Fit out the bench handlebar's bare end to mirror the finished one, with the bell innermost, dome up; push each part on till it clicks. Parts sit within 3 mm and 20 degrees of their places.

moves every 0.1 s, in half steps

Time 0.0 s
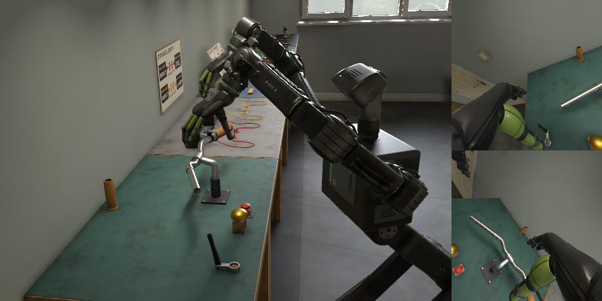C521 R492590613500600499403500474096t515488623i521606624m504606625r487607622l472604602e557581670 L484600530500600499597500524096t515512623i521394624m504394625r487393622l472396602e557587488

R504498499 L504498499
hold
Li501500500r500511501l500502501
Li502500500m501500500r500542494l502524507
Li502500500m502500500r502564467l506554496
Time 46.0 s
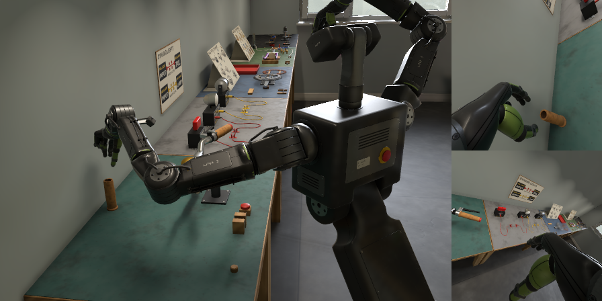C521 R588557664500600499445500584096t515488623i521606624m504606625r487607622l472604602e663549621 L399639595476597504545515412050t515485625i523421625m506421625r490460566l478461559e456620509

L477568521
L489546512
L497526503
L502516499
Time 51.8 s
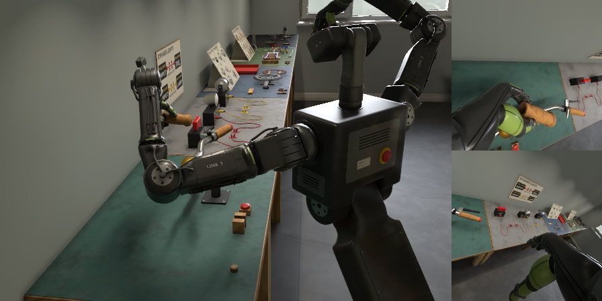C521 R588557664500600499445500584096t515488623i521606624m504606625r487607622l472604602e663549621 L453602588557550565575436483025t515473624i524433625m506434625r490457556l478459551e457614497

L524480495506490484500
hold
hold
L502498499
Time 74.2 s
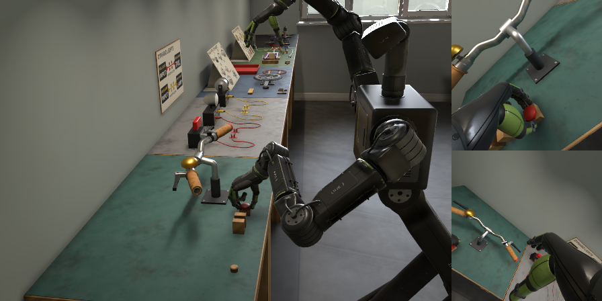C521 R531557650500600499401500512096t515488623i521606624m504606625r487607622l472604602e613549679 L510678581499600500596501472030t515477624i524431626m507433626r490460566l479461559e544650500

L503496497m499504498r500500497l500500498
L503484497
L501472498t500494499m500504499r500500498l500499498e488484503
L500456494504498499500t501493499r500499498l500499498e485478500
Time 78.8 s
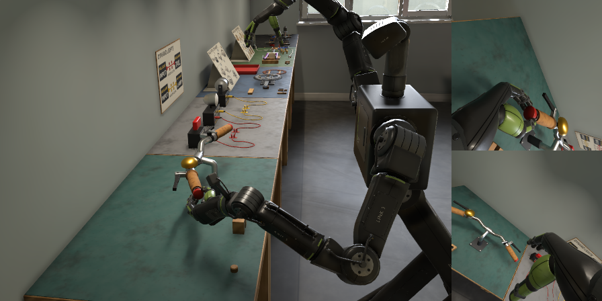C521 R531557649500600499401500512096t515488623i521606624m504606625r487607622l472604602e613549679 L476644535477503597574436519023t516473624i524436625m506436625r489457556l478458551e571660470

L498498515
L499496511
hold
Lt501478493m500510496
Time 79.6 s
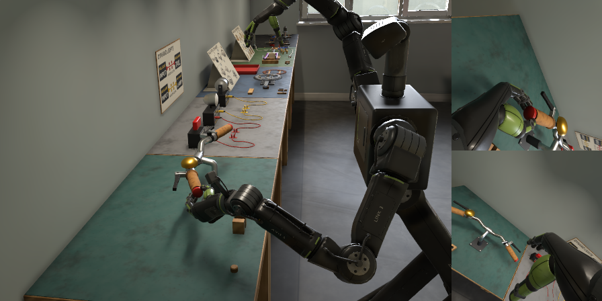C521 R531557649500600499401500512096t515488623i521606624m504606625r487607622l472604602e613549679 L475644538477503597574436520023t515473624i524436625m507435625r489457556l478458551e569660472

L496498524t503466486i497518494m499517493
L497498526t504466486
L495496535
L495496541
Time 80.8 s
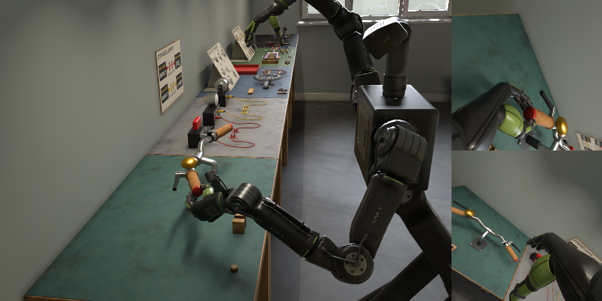C521 R532557649500600499401500512096t515488623i521606624m504606625r487607622l472604602e613549680 L474644540476503597574436520022t515474624i524437625m506437624r489457556l478458551e568660473

L505496494
Li497518493
L503496497
hold
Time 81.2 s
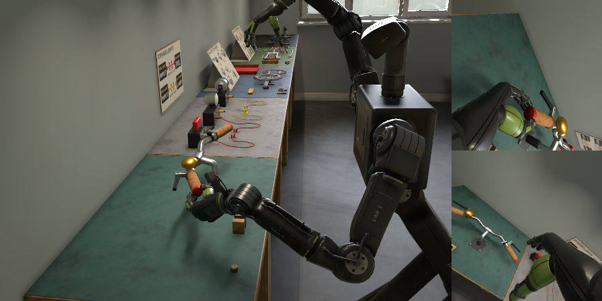C521 R531557650500600499401500512096t515488623i521606624m504606625r487607622l472604602e613548679 L475644539477503597574436519022t515473624i524437625m506436625r489457556l478458551e569660473

Lt503474491i498514495m499513495
L505496494t501491498i499505499m500504499
Lt500501500i500499500m500499500
Lt500503500i500497500m500497500
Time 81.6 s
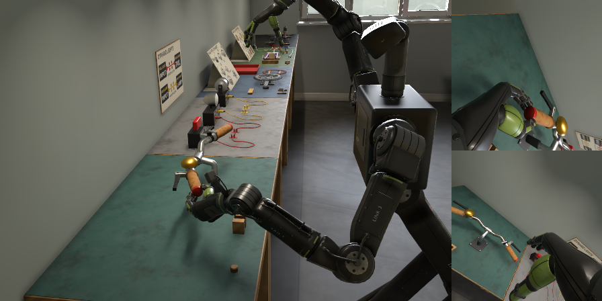C521 R531557650500600499401500512096t515488623i521606624m504606625r487607622l472604602e613549679 L475644539477503597574436519024t515474624i524435626m506435625r489457556l478458551e569660473

L504496493t500505499i500496499m500496499
Lt500511500i500488499m500489499r500502503l501501504
Lt500508501m500488500r500501503l501501503
Lt500504500i500493500m500493500r500502506l501502506
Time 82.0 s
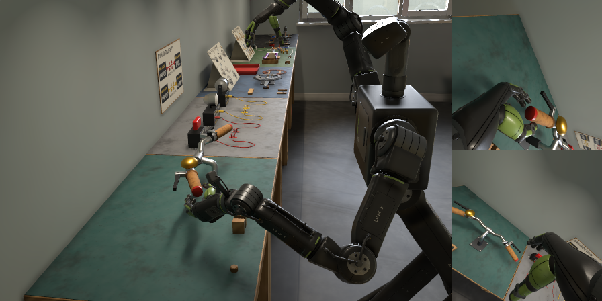C521 R532557649500600499401500512096t515488623i521606624m504606625r487607622l472604602e613549679 L475643538477503597574436519044t515483624i524425625m506425625r490458558l478459553e570660472

Lr500501503l500500503
Lt500499500i499501500m500501500r500500502l500500503
Lr500500502l500500502
hold
L503498495r500500502
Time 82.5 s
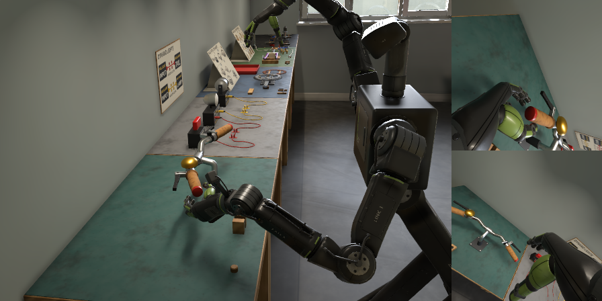C521 R531557649500600499401500512096t515488623i521606624m504606625r487607622l472604602e613549679 L475644538477503597574436519045t515483624i523424625m506423625r490459563l478460557e569660472

L505498482r500500502l501500501
L510498464
L514498446
L515498435r500501501l500501501
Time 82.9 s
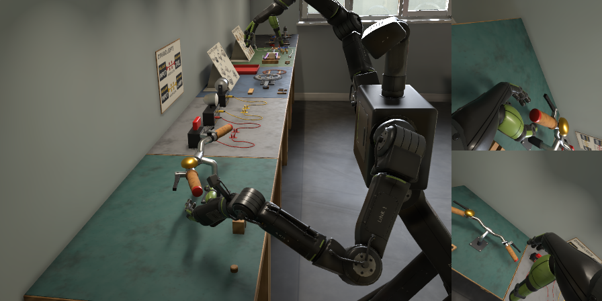C521 R531557649500600499401500512096t515488623i521606624m504606625r487607622l472604602e613549679 L477644531477503597574436520045t515483624i523424625m506423625r490459565l479460559e573659468

L515498435
L513498444
L510498462
L507498479
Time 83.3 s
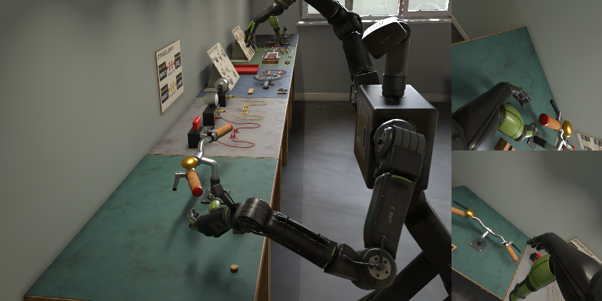C521 R532557649500600499401500512096t515488623i521606624m504606625r487607622l472604602e613549679 L479644519476503597574436520045t515483624i523424625m506423625r490460566l478461560e577657463

hold
hold
hold
hold
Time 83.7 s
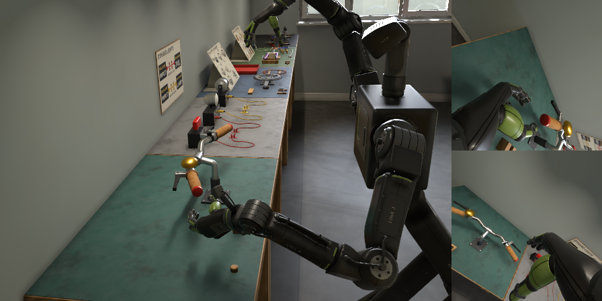C521 R531557649500600499401500512096t515488623i521606624m504606625r487607622l472604602e613549679 L479644519477503597574436520045t515483624i523424625m506423625r490460566l478461560e578657462

hold
hold
hold
hold
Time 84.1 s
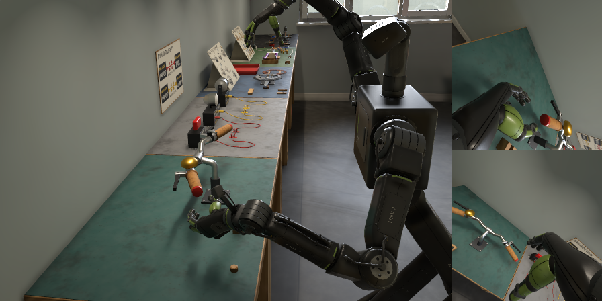C521 R531557649500600499401500512096t515488623i521606624m504606625r487607622l472604602e613549679 L479644519477503597574436520045t515483624i523424625m506423625r490460566l478461560e578657462

done
